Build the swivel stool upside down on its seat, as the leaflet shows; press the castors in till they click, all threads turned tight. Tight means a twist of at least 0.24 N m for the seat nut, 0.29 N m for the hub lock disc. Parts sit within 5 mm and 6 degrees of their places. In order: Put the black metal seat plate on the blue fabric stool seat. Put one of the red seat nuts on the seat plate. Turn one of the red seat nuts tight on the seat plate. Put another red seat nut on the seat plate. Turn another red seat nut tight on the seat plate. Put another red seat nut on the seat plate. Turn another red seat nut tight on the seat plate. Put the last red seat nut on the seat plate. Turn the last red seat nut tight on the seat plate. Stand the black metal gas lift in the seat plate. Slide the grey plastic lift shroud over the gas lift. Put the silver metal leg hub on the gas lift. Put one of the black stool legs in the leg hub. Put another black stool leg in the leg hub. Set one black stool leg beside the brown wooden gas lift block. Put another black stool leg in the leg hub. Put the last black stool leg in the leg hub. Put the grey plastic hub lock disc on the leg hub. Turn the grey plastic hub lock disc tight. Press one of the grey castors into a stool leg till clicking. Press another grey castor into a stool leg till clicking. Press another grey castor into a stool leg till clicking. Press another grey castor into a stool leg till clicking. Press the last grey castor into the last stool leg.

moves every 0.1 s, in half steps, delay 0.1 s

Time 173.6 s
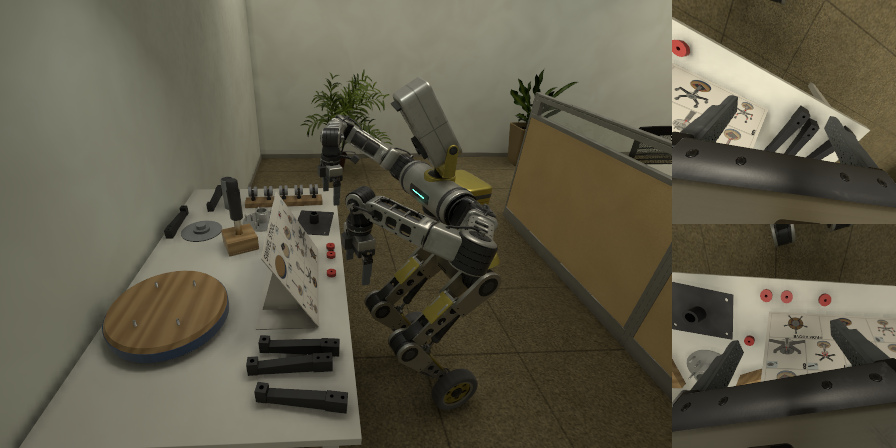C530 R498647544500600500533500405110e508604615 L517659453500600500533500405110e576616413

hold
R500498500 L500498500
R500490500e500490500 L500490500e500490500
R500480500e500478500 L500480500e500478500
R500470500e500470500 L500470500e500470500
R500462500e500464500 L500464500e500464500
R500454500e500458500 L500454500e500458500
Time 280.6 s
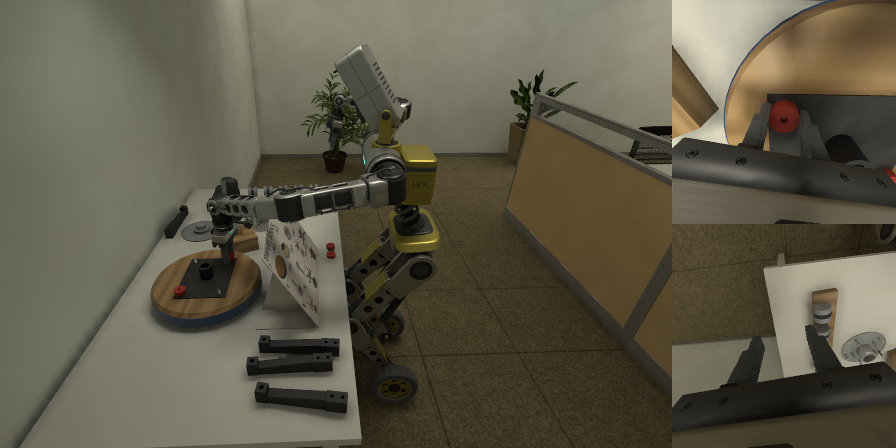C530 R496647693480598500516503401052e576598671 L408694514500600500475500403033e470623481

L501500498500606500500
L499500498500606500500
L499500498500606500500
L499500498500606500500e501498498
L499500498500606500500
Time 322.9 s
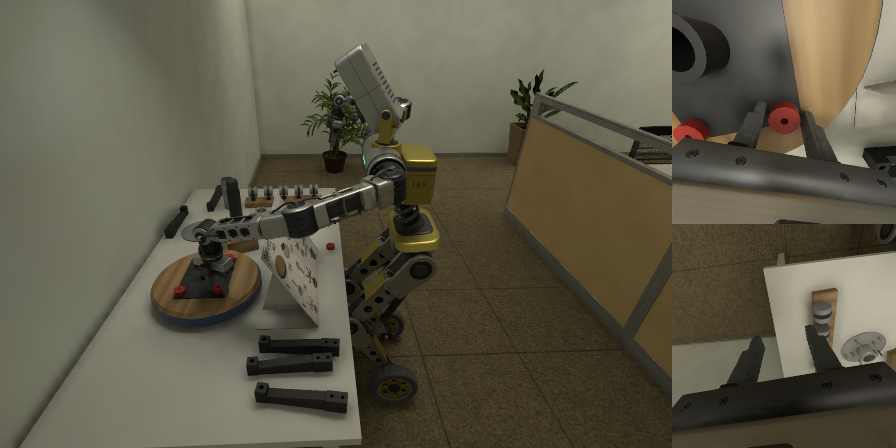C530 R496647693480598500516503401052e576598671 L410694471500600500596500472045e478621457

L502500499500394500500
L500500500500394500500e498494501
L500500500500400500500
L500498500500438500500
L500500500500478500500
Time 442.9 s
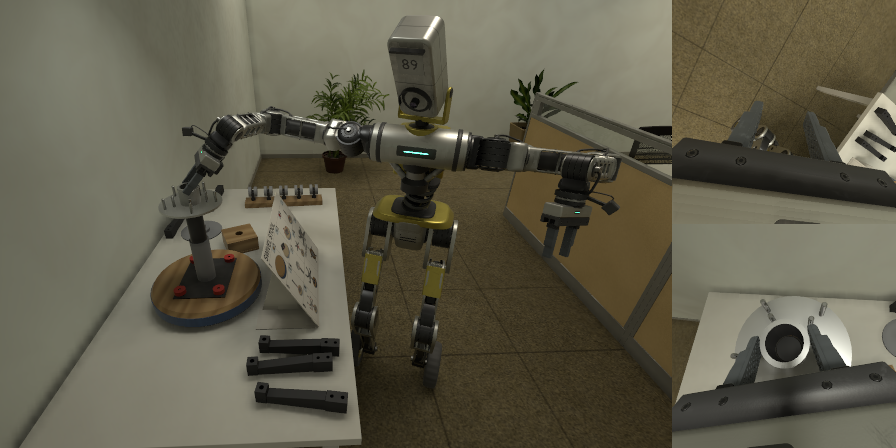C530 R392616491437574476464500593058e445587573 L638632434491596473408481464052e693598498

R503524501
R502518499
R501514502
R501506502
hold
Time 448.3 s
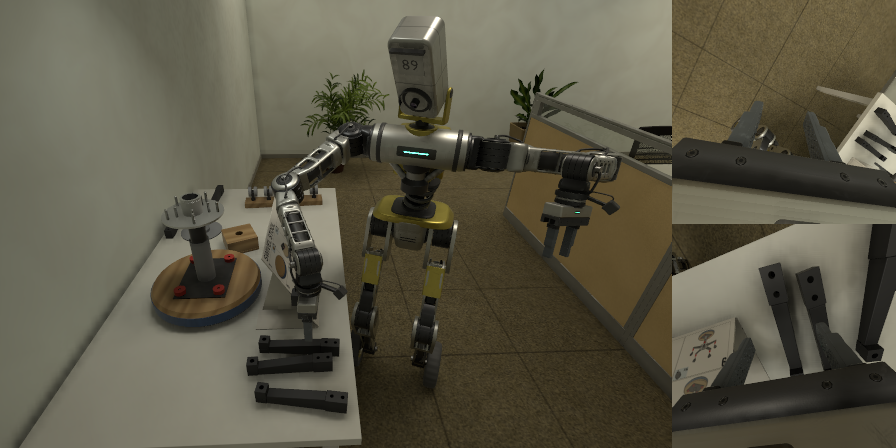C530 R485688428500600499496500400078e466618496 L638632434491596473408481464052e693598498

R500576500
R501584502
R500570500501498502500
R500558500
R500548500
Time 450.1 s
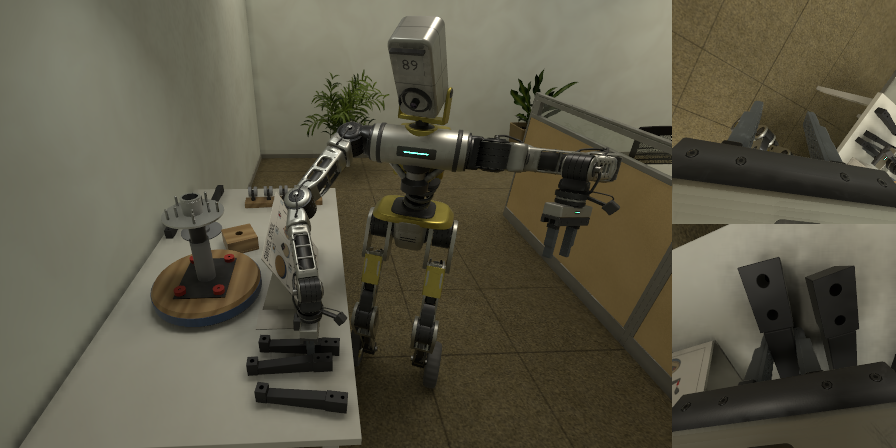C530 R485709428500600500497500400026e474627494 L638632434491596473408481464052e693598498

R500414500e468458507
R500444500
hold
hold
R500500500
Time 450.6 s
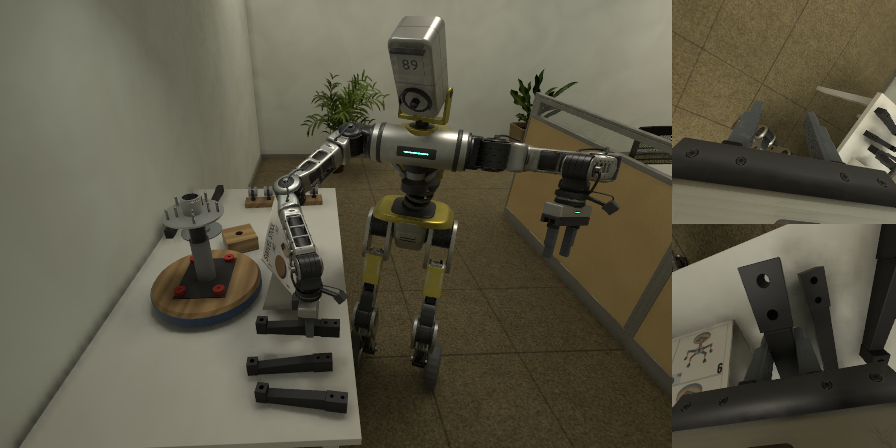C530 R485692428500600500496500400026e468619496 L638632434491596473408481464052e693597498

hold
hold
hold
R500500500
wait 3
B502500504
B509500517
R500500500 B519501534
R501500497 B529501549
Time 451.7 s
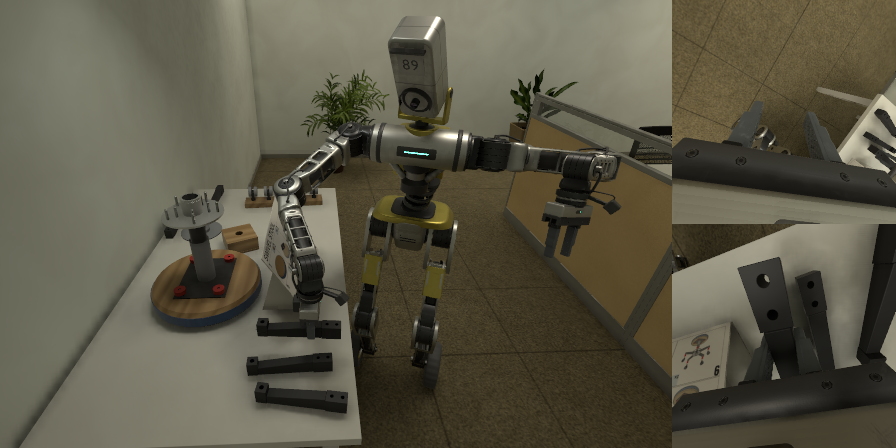C530 R487692425500600500499500400026e468619492 L640632434492596472409481462052e694597499

R502500496 L502502499 B535502559
B537502564
L503500501 B535502562
B530502555
B523501542
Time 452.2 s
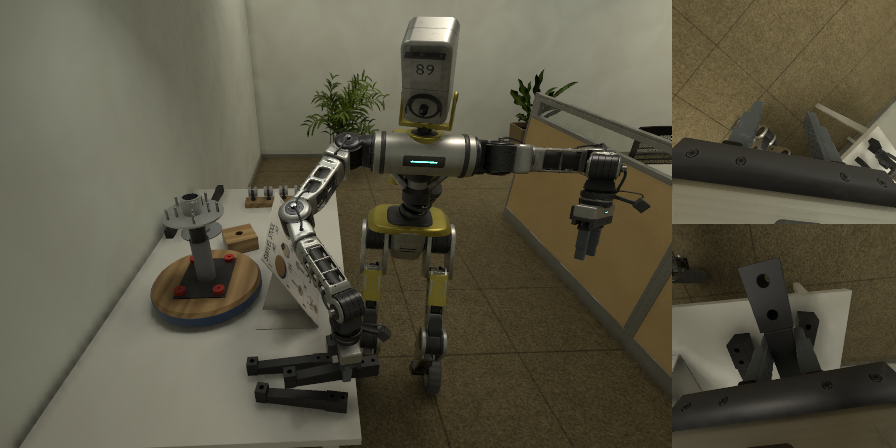C530 R511692391500600500520501402026e478619453 L658632434498596471420481444052e696598509

B515500526
R499498502 L498500501
R497498503 L498500499
hold
hold
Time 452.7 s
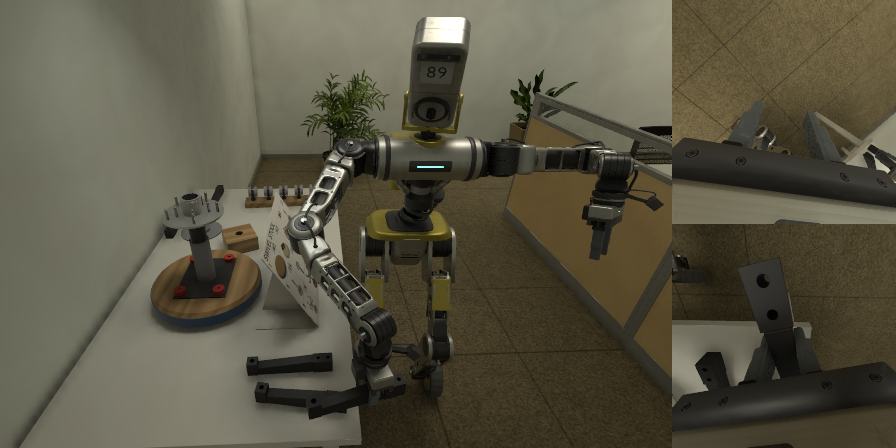C530 R522692380500600500529500404026e484619438 L665632435500596471425481437052e697597513

L500500500
hold
hold
hold
R479476530500486500500
R458452561500474500500
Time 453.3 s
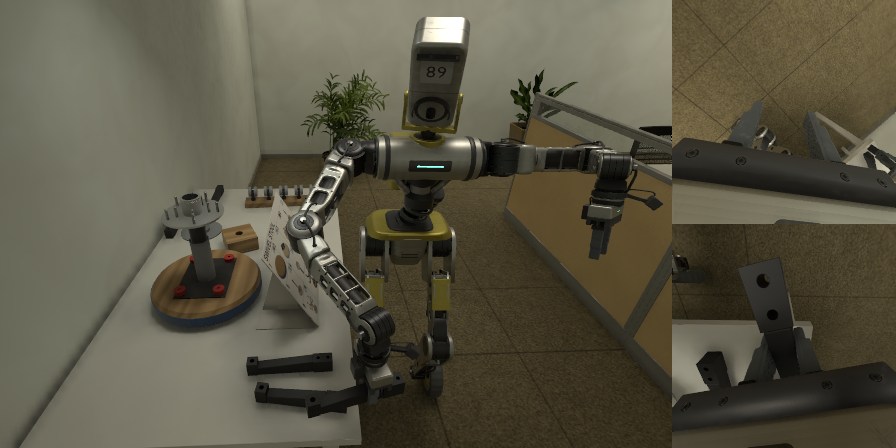C530 R522692380500600500529500404026e483619439 L665632435500596471425481437052e697597513

R447442574500470500500
R449442574500468500500
R451442573500468500500
R451442573502468501500
R451442573502468501500
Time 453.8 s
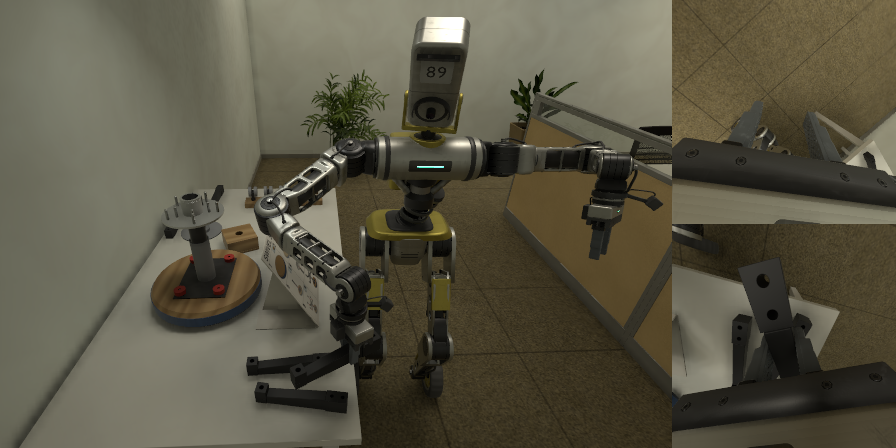C530 R509678399500600499554499416026e461612452 L665632435500596471425481437052e697597513

R449442574502470499500e441460566
R449444574502470499500
R449444572500468500500
R445446571500468500500
R440446570501468502500
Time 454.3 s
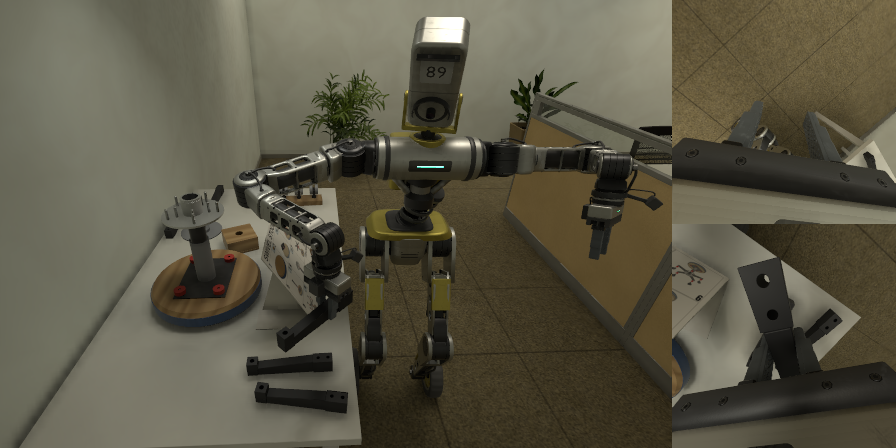C530 R495663418500600499576500435026e445603470 L665632435500596471425481437052e697598513

R437446567501468502500
R434448563502468499500
R431450560502470499500
R429454559501470502500
R426456555501468502500
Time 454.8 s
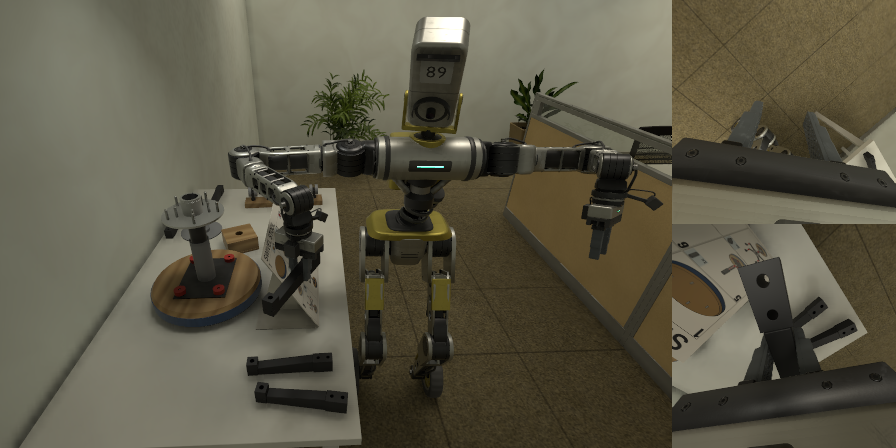C530 R478649436500600500592500460026e437595496 L665632435500596471425481437052e697597513

R421456552500468500500
R418458549500470500500e510492584
R417460545500470500500e513498571
R414464544501468502500e514502560
R412464542501468502500
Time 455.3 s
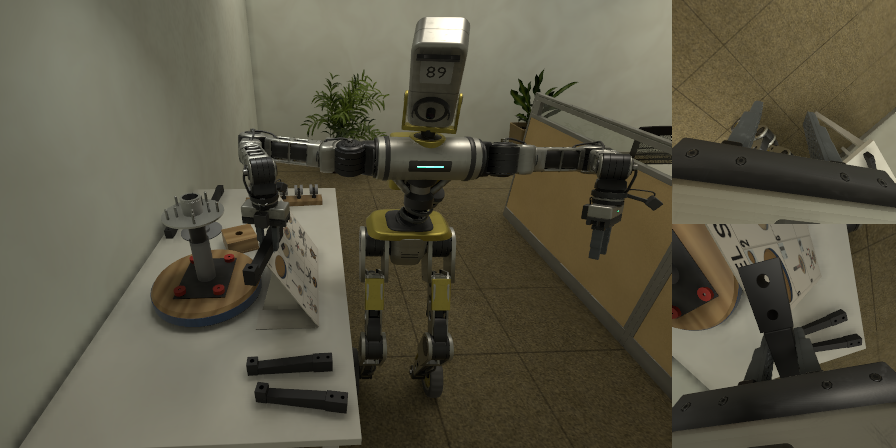C530 R456637450500600499599500488026e439592520 L665632435500596471425481437052e697597513

R411464540501470502500
R413464538500470500500
R413466538500468500500e511482526
R411466538501468502500e512462522
R411464538501468502500e513452517
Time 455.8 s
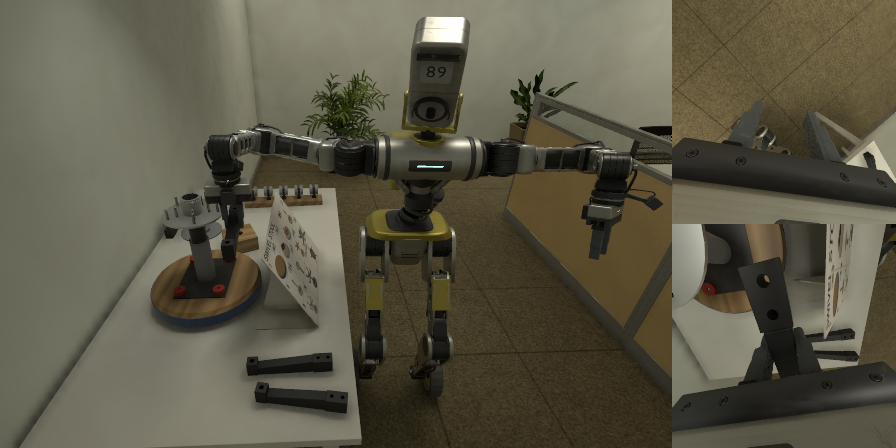C530 R432628461501600500598499518026e442590531 L664632435500596471425481437052e697597513

R418466534499470502500e508464506
R450480522499482502500e505480505
R483494507
hold
R501500498500500500500
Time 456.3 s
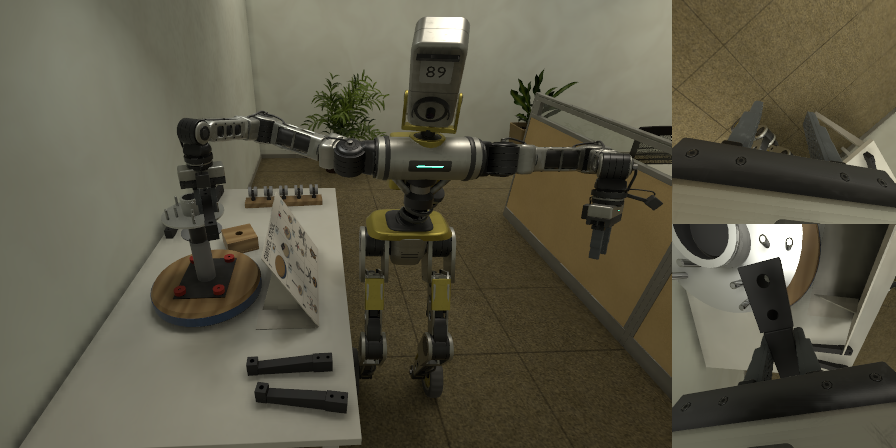C530 R415621469500600499593501537026e444582533 L664632435500596471425481437052e697597513

R498500499
R477498492
R458498482
R456500481
R465502487502500499500
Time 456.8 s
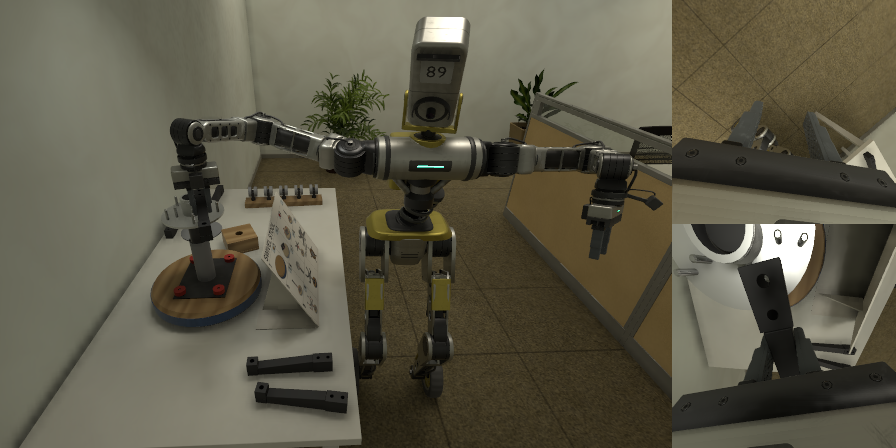C530 R410621467500600499593500537026e443583529 L665632435500596471425481437052e697597513

R479506493
R491514496
R496514499
R500510500
R500510500
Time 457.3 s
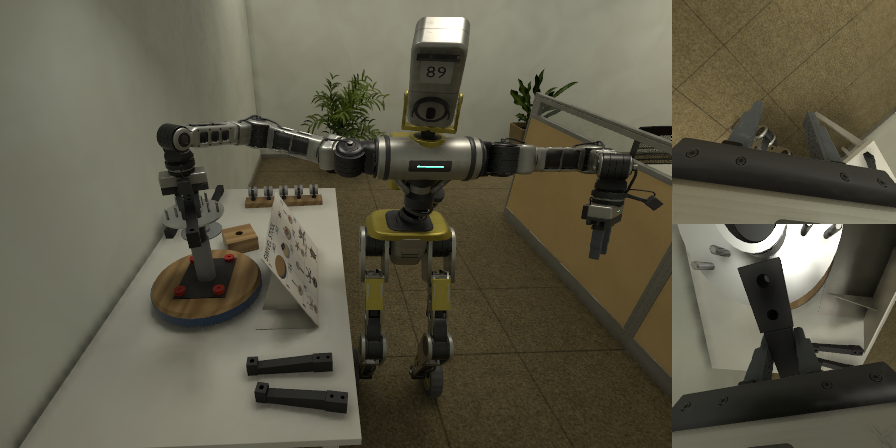C530 R405624464500600500593500537026e441583525 L664632435500596471425481437052e697597513

R500512500
R500512500
R502512499
R502506499
hold
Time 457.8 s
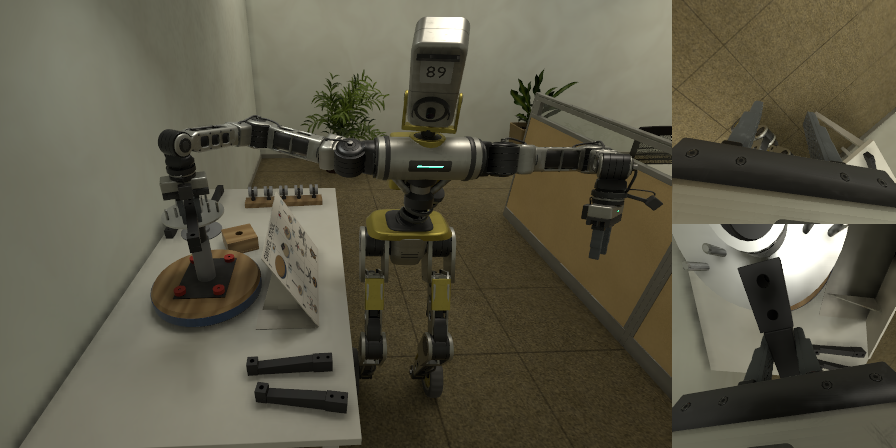C530 R405627464500600500593500537026e441583526 L664632435500596471425481437052e697597513

hold
R500512500
R500526500
R500528500
R500522500
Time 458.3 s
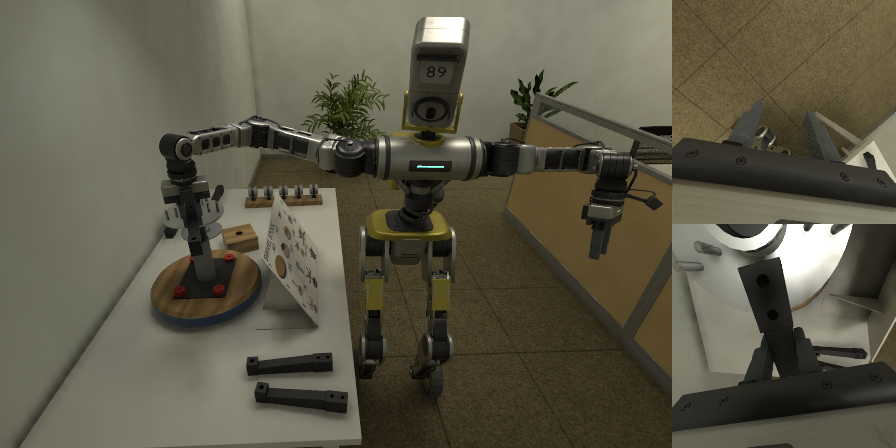C530 R405631465500600500593500537026e441584526 L665632435500596471425481437052e697597513

R502512499
hold
hold
hold
R501502502500500500522
hold
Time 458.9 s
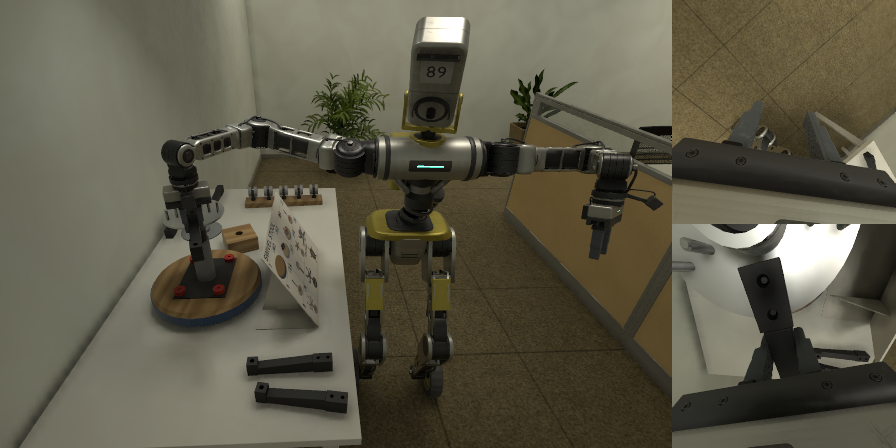C530 R405634464500600500593500537026e442584526 L665632435500596471425481437052e697597513

hold
hold
hold
hold
R502462499499504498500
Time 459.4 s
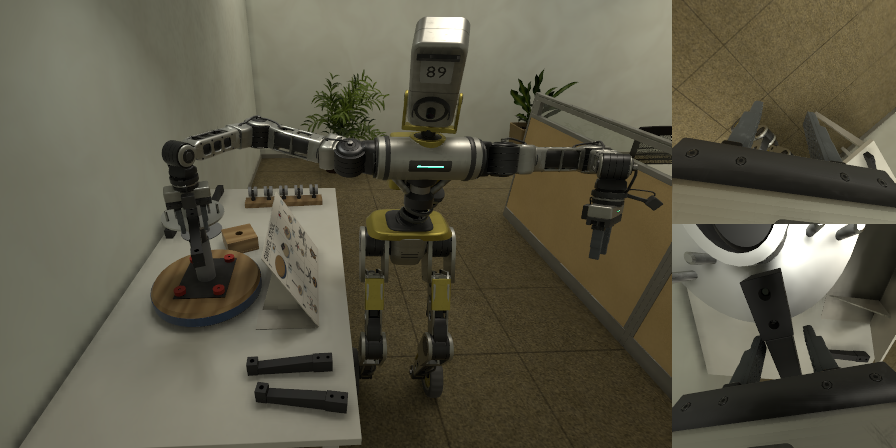C530 R405634465500600501593500537048e442584527 L665632435500596471425481437052e697597513

R512430497498514499500
R545438490494534500500
R577460479491552498500
R586474458489560499500
R583484438487562499500e495506489
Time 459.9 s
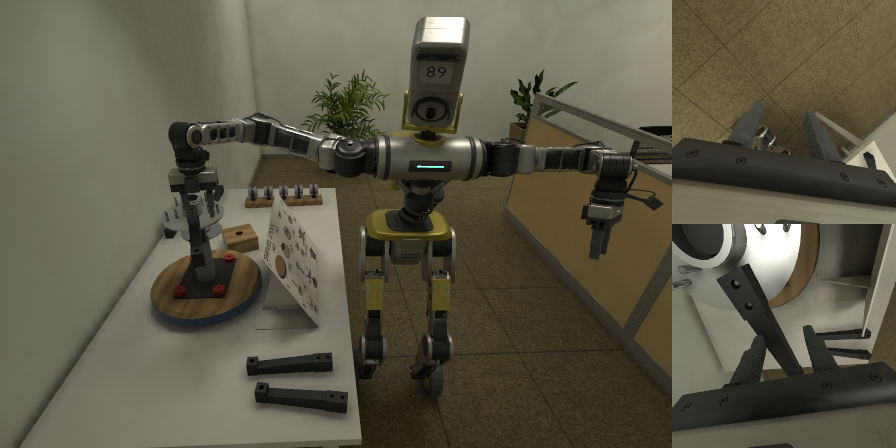C530 R414622462500600496599500514048e443582529 L665632435500596471425481437052e697597513

R578490427487562499500e488512470
R572490423488562501500
R570490421488562503500
R570490421489564505500
R568494424489564505500
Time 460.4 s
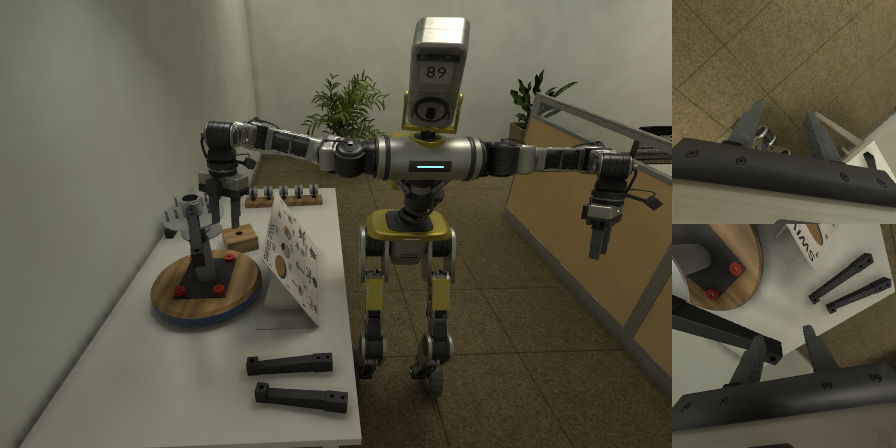C530 R435618443493599487590501457048e440585520 L665632435500596471425481437052e697598513

R567500424489562507500
R568510428492562508500
R569520432492564508500e510548375
R565530441494560508500e518522396
R560538453494554510500e521500418
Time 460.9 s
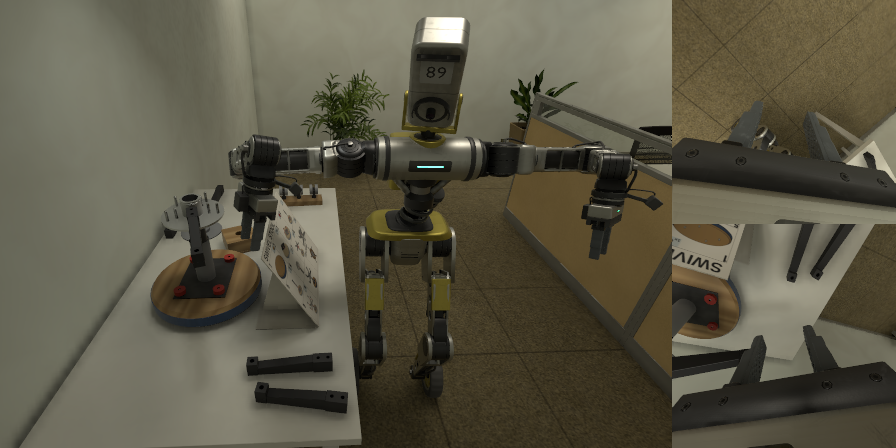C530 R454619423477596487550501414048e438596489 L664632435500596471425481437052e697598513

R559552464496550509500e522502430
R560568469498544507500e527512433
R556580477497532505500e522516451
R550590486499514502500e516516469
R544596494e515522477
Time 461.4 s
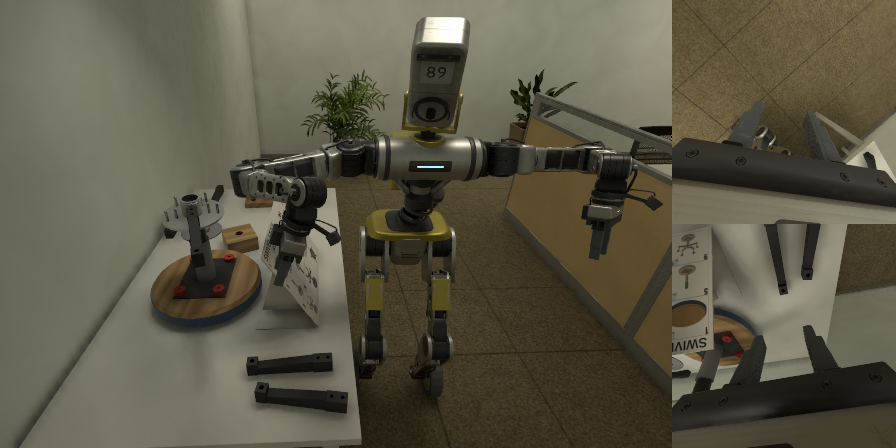C530 R471635413466594497510500400048e445599470 L665632435500596471425481437052e697598513

R541600499
R538600504
R537600507
R536600505
R536600505
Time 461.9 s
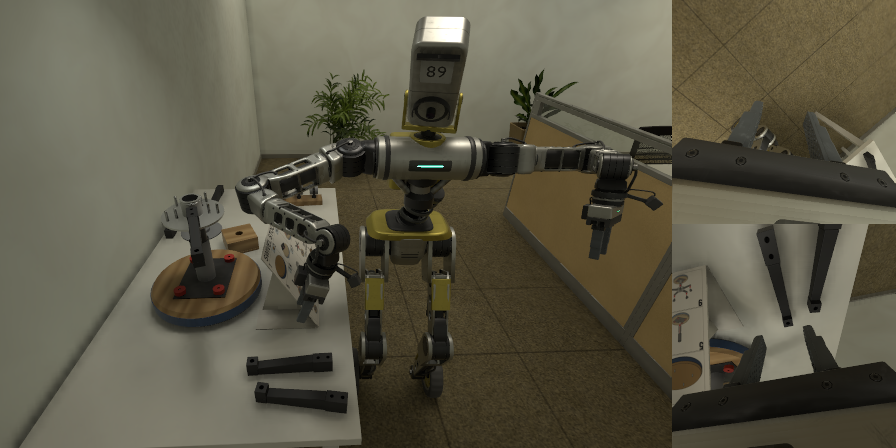C530 R482663413465594497508500400048e449608465 L665632435500596471425481437052e697597513

R528600503e521536484
R511600501e519540493
R501572502
R499532502
hold
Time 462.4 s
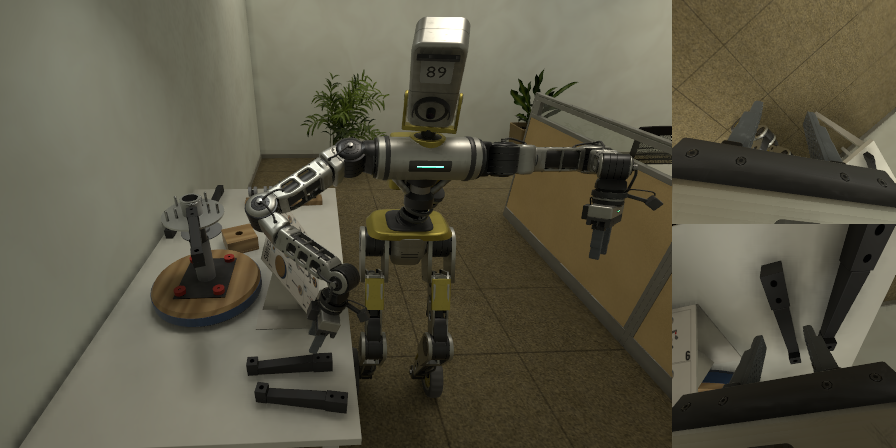C530 R487688414465594498508501400048e454618462 L665632435500596471425481437052e697597513

hold
hold
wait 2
R501498498
hold
R500498500
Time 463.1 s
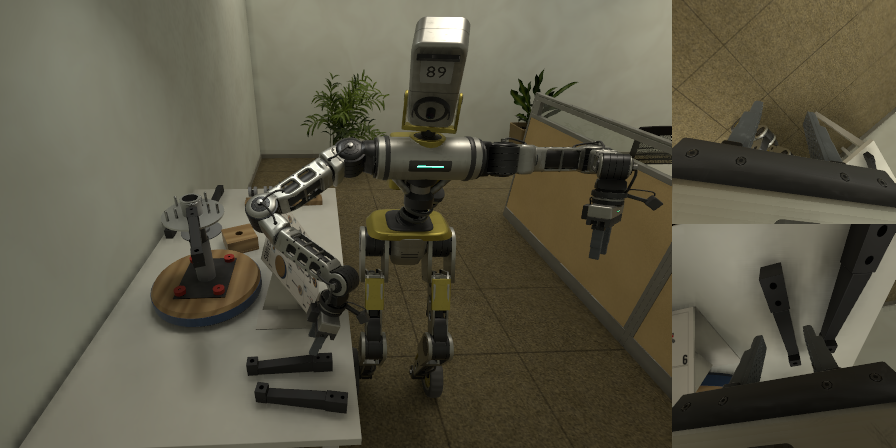C530 R487689414466594497509500400048e454619462 L665632435500596471425481437052e697597513

hold
hold
R485538500
R471572501500502500500
R469578500
R475566499
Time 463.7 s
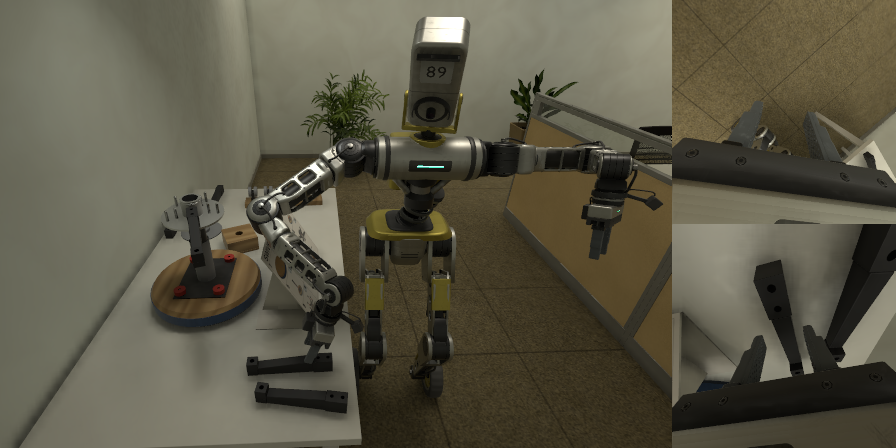C530 R483699414466594498507500400048e455621463 L664632435500596471425481437052e697597513

R481556499
R484546500
R492526500
hold
hold
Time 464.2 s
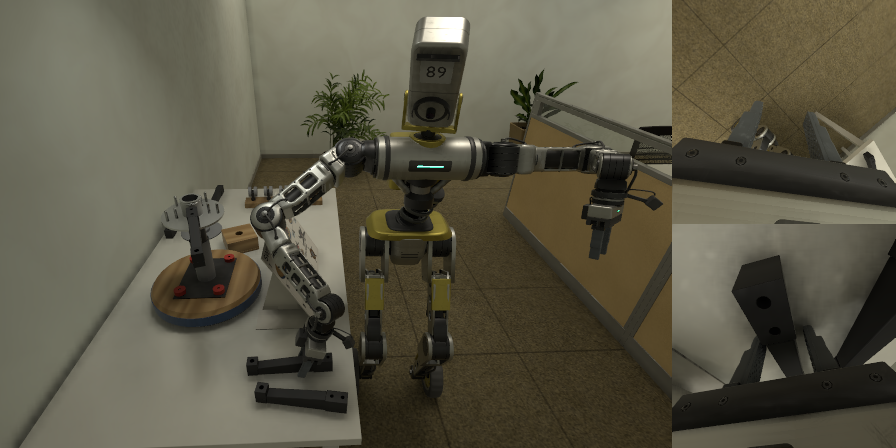C530 R479710414466594498508500400048e456626464 L665632435500596471425481437052e697597513

hold
R498500501500500500460
R498500501500500500460
R500500500500500500467
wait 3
R499462498
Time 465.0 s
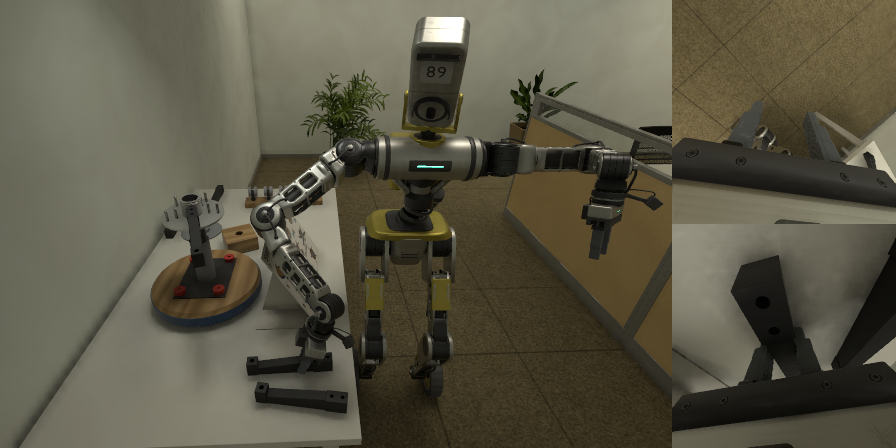C530 R479710414466594497508500400026e456626464 L665632435500596471425481437052e697597513

R495424497e477462506
R477406490500498500500e470450510
R454408483500496500500
R440410477500492500500
R433414475500490500500
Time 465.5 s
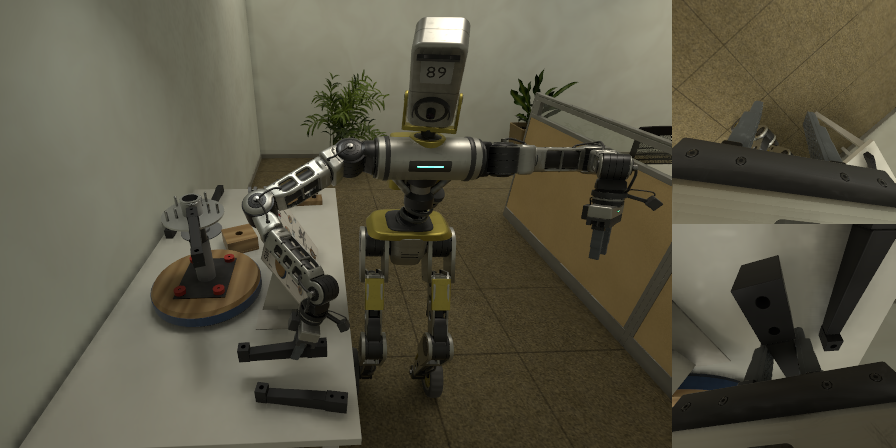C530 R474692412466594497509500400026e450617467 L665632435500596471425481437052e697598513

R433418473502488501500
R431418475502486501500
R432416477500486500500
R431414481500488500500
R433414489501488502500
